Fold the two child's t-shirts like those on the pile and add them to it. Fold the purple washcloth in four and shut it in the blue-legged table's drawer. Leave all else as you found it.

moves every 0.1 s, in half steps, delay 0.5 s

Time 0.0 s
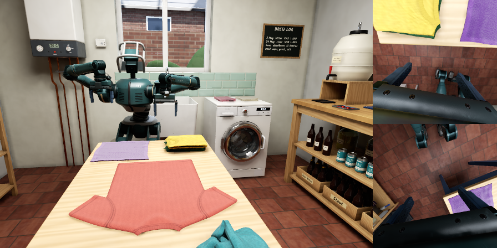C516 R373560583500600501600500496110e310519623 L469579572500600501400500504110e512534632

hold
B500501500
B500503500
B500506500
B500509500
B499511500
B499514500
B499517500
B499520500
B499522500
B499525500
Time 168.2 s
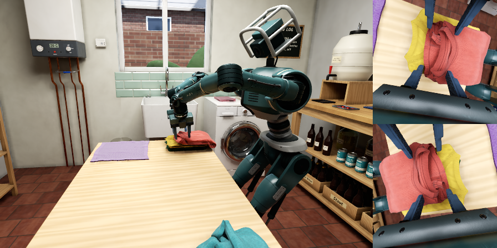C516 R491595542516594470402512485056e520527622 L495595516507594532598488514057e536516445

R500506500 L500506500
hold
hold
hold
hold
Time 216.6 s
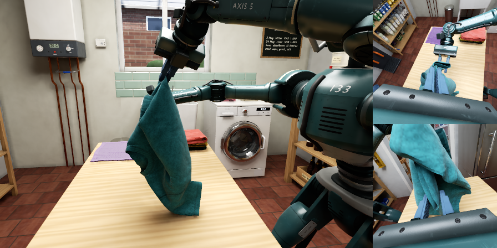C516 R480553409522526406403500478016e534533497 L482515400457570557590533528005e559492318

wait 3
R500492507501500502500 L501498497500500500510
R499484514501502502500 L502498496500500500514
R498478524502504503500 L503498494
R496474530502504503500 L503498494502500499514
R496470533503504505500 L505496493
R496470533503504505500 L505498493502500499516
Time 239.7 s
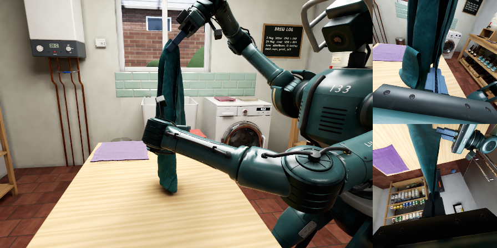C516 R484493431435574485519497402003e556481499 L491558418515529595599500484003e546548327

R495496499495500499500 L510476473492492498500
R495496499495500499500 L511474471492490498500
R495496496495500499500 L512472470491490496500
R494496494495500499500 L511470468489488497500
R493496495494500497500 L513470467489488497500
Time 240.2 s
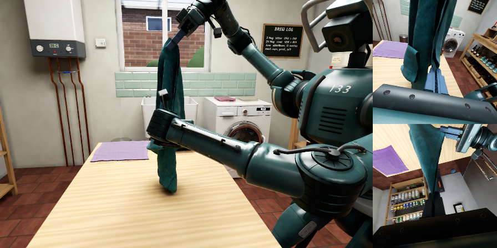C516 R484493430436575484518495402003e555481499 L492553412509534594600498491003e548543319

R492496493494500497500 L515466466489486497500
R491496492494500497500 L515464466489486497500e522454462
R489496493494500497500 L514462464487486498500
R489498493494500497500 L516462463486486496500
R488500491492500498500 L517462465486484496500
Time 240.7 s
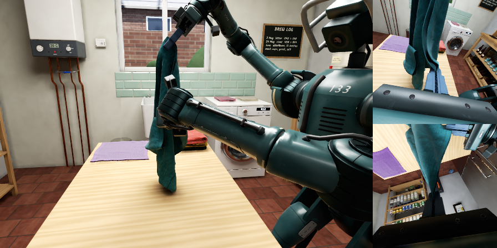C516 R482492429437575480517489402003e554481498 L496546404501542591600495501003e553536308

R486500487492500498500 L517458465486484496500
R486498487489500497500 L518456467489482493500
R484500484489500497500 L519454466490480490500
R479502480487498498500 L521450465490476487500
R478502474487496498500 L524446465491474484500e534448483
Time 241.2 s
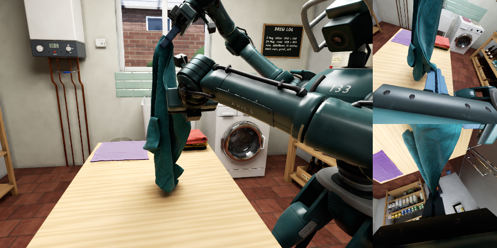C516 R479491427440576475517482403003e552482496 L500536394490553584598493516003e559524299

R475504468485496497500e486504480 L526444464493474483500e533448485
R473506465485498497500e484504477 L526442464493474483500e532452488
R472506459487498498500 L525442467493474483500
R471508457487496498500 L526444469493474483500
R471508454485496497500 L525450472493472483500
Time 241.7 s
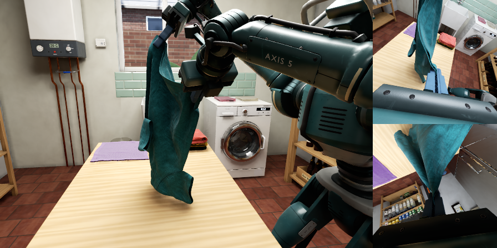C516 R474491422442574467517471406003e549484493 L505523385480562576592486536003e567512294

R475508452485498497500 L523456475493472483500
R479506452486498499500 L521468481493474483500
R482508453486496499500 L519478485493474483500
R486506455487496498500 L516486488497474483500
R488506456490494499500 L515494489501476481500e516480500
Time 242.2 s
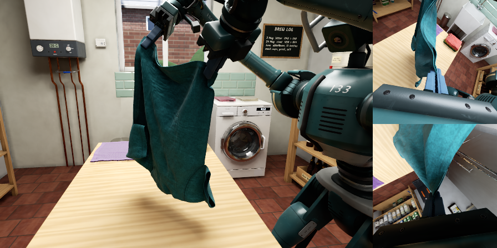C516 R467493411446571456519459411003e543486485 L512508376472570565578476559003e575501292

R492506454491494501500 L513498490505478481500
R493508451492494502500 L514498492506478483500
R491506452492494502500 L512498493506478483500
R493508451494492501500 L512496493506478483500
R495506452494492501500 L510498494506480483500
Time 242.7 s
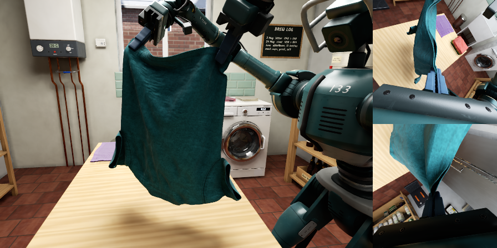C516 R462495398449567446521449417003e539489477 L517502372470577556557468576003e579494293

R497506451494494501500 L511500496506480483500
R498506453494494501500 L510498497507480484500
R499508454494494501500 L510498497505482485500
R499506454494494501500 L508498498505484485500
R499504454494496501500 L505500497505484485500
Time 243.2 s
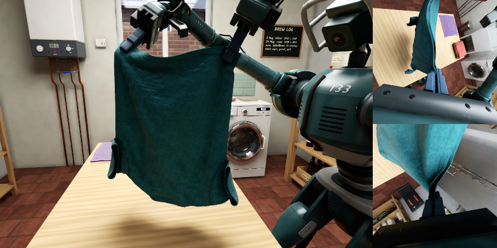C516 R460497385452563439526444422003e535492469 L520501370472579554535456583003e582492292

R500506456494496501500 L505500497504484486500
R500506461494496501500 L506500499505484488500
R502504464494496501500 L504498500506486490500
R504504463496496500500 L504498500504488491500
R502504467496496500500 L504500500503488489500e508492502
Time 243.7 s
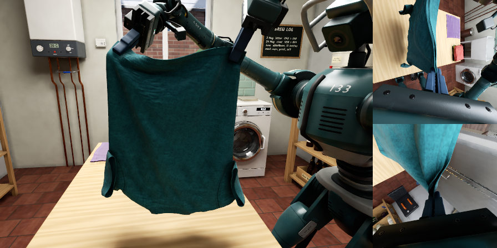C516 R460499373454559433531440426003e534495460 L523501369474580554514448584003e583491292

R503504468497496502500 L504500500504490491500
R503504473497496502500 L503500501502490492500
R503502477 L502500499501492495500
R502502487 L500500500501496497500
R500500496 L500500500501498497500
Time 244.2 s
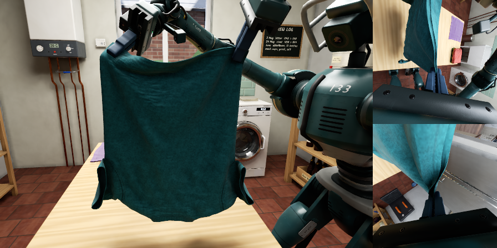C516 R461500363457556429533437430003e533497454 L524501369475581554499445583003e584491292

hold
L500500500
hold
hold
hold
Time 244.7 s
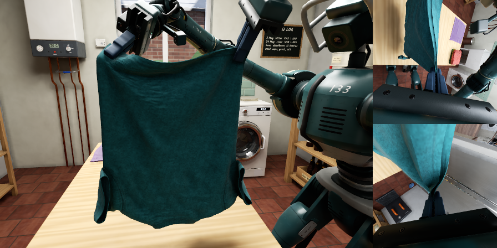C516 R461501358457554428535436432003e533498448 L524501369476581553490443582003e585489292

hold
hold
hold
hold
hold
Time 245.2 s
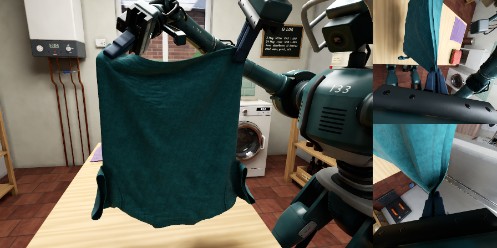C516 R461501358458554427535436432003e534499448 L524501369477581553490443582003e585489292

hold
hold
hold
hold
hold
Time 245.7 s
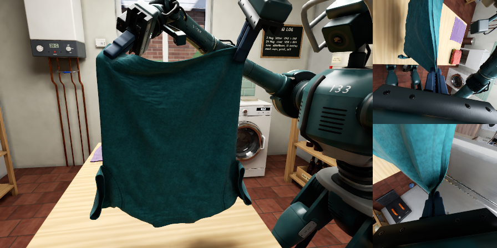C516 R461501358458554427535436432003e534498448 L524501369477581553490443582003e585489292

hold
hold
hold
hold
hold
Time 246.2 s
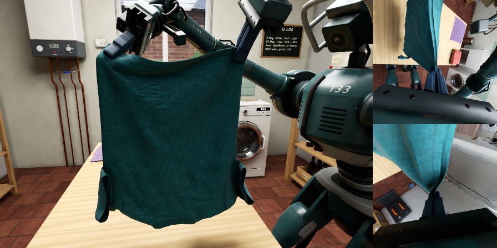C516 R461501358458554427535436432003e534498448 L524501369477581553490443582003e585489292

hold
hold
hold
hold
hold
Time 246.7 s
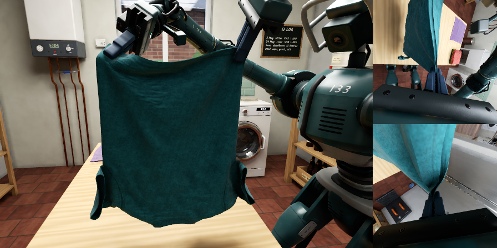C516 R461501358458554427535436432003e534498448 L524501369477581553490443582003e585489292

hold
hold
hold
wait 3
R500502500 L500502500
R500510500499498498500 L500510500
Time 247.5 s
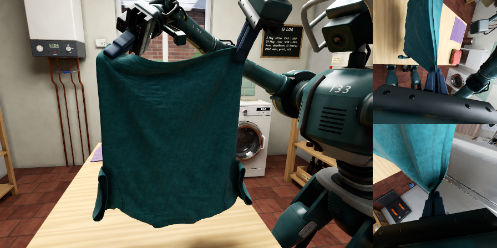C516 R461501358458554427535436432003e534498448 L524501369477581553490443582003e585489292

R498520501 L500520500
R497528499501500497500 L500528500502500499500
R497532502 L501530502
R497534502502500499500 L501534502501500497500
R496538505502498499500e493508511 L499538503
R497544502502498496500 L498544504501500497500
R498544504 L499544505501502497500
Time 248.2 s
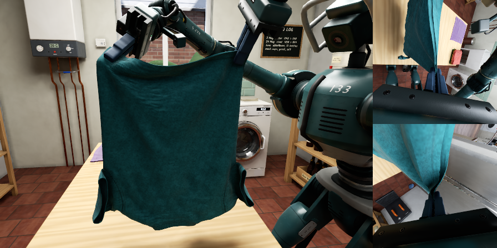C516 R461504358459555427535436432003e533500449 L524504369476581553490443582003e585491291

R495546507502500496500 L500546507498502497500e496508498
R495548515504498495500 L498548513e494504501
R494552522504498495500 L497550523496500498500e487504505
R491552528504498495500 L496552530497500495500e479502512
R489556537505498493500 L494554538497500495500
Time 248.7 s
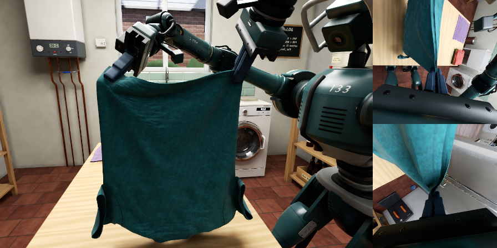C516 R460514358460557428534436431003e531504452 L524514370478581554489443581003e584495289

R488554544505498493500 L490554543495500496500
R490554550506498494500 L491554549495500496500
R489554553506500494500 L491552552495500496500
R489554553505498493500 L491552552496500498500
R490554550505498493500 L490552550495500496500
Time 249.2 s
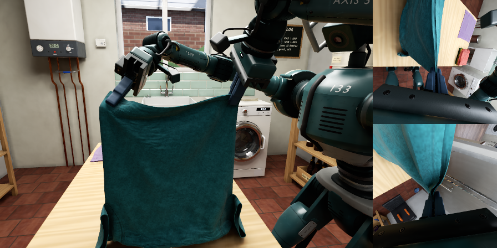C516 R458526363463560429532437429003e529508456 L524526375481583552489445583003e582496290

R490552547505498493500 L491552549493500495500e462492545
R492550546506498494500 L492550546491500496500e462492550
R492548546506500494500 L493546543491500496500e464496549
R491548544506500494500 L493548543491500496500e463500552
R491544544506498494500 L491546544491500496500e465502555
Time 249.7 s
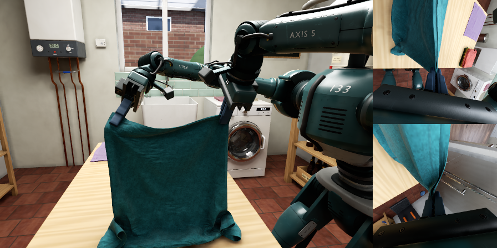C516 R455542377468566432529439426003e527516466 L521542389485586549487449585003e569496301

R491542544506498494500 L490542543491500496500e468504556
R492538542504500495500 L493538539493500495500e472504551
R493538539504500495500 L494536538493500495500
R495534535504498495500 L493532536494500497500
R494530534504500495500 L494530534494500497500
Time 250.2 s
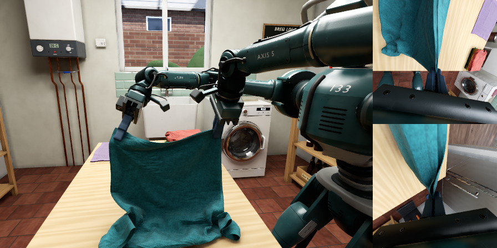C516 R452555389473571435527441424003e526522472 L519555401489590541485457589003e558495315

R493526532502500496500 L494526529494500497500
R495524528502500496500 L494524526495500499500
R496520525503500498500 L495520524495500499500
R498516520503500498500 L498516520
R498510513 L498510513497500499500
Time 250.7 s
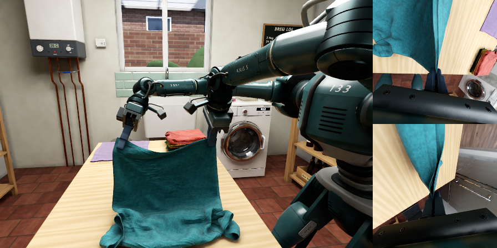C516 R451564399477575438525443422003e526526475 L517564411492593535484464592003e553497326

R499504503
hold
hold
hold
hold
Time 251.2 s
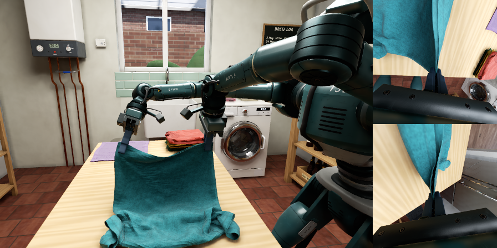C516 R449571407479577440524444420003e527529477 L515571418495595531483469594003e548500336

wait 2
R501490490498500501500 L501488490
R503480482497500502500 L502478480501500502500
R504472475497500502500 L504470475504500502500
R505470472498500504500 L506466474504500502500e518482467
R505466469496500505500 L505462469503500501500e521480465
R505462465493502504500 L507460464503500501500e523482459
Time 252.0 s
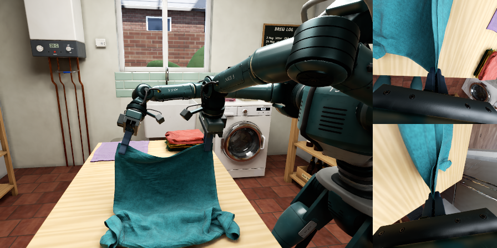C516 R449571406479577440524444420003e526529476 L515571418495595530483469594003e549500335

R506456459493502504500 L506454459504500502500e526484453
R508454458494500506500 L505450458505500504500e529484451
R507450457494500506500 L508448454505500504500e533488449
R508446454491502505500 L509446451504500502500e534490448
R509444451491502505500 L509442448505498501500e539490447
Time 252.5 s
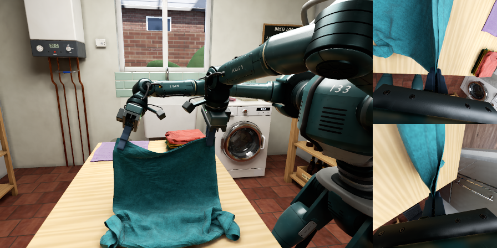C516 R450563399476574437525442422003e526525475 L516562411493594533484466593003e554495325

R509440448492500507500 L508440447506500503500e541492446
R509440448492500507500 L509440444505500504500e542496448
R508438449491502508500 L509438444506500503500e544496452
R509440448491502508500 L511438443505500504500
R510436446492500507500 L510436441505498504500
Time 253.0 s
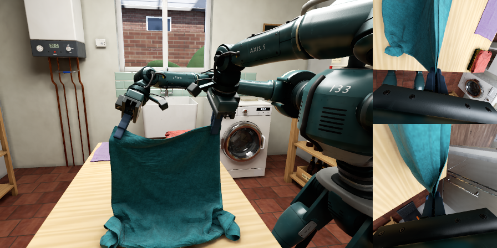C516 R452550388472569433527439426003e526520471 L518548398490592537485461591003e563492312

R509436448491500505500 L510436441505498504500
R509436448491502505500 L509438439503500505500
R509438451492502507500 L511440443502500503500
R511438452491500508500 L511442443502498503500
R511440455490500506500 L510444446505498504500e535500477
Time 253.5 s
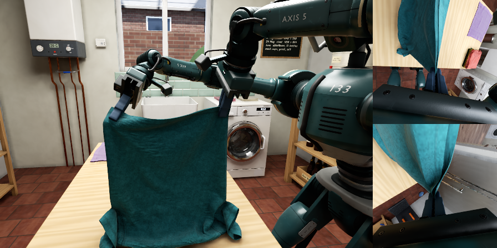C516 R455534374468562428530435430003e527513462 L521532383486589542486456589003e574491299

R510442457491502505500 L511446447505500504500e535498480
R510444457494502506500 L509448448502500503500
R509448460494500506500 L509454451502500503500
R508454465493500504500 L509458456502500503500
R507456468493500504500 L508460458502500503500
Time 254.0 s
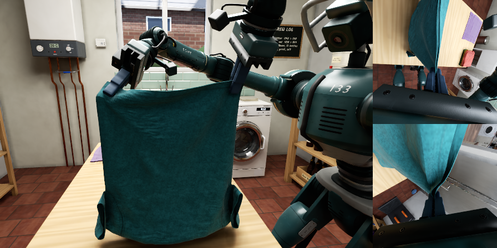C516 R458517360464555424534432435003e530507452 L524515367481587545487452587003e584492291

R507460473495502503500 L507464464
R507464475496502505500 L507468468503498501500
R506468478496500505500 L507472473504498502500
R503474482 L505476476
R502484487498500501500 L504486486
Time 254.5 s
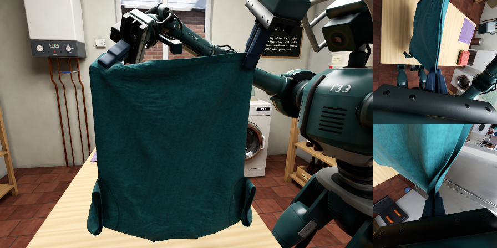C516 R461503350462549422536429439003e534502440 L527502354478585548489449586003e590492288

L500496496
R498500501
hold
hold
hold
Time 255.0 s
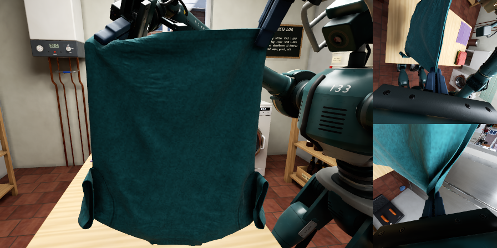C516 R463495344460545420537428441003e540499429 L528495346477584549489448585003e592492287

hold
hold
hold
hold
hold
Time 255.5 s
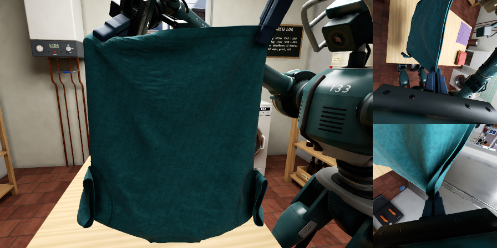C516 R462495344460545420537428441003e540499429 L528495346477584549489448585003e592492287

hold
hold
hold
hold
hold
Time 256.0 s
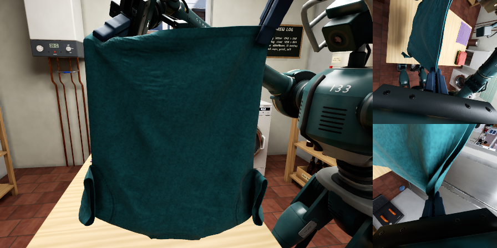C516 R462495344460545420537428441003e540499429 L528495346477584549489448585003e592492287

hold
hold
hold
hold
hold
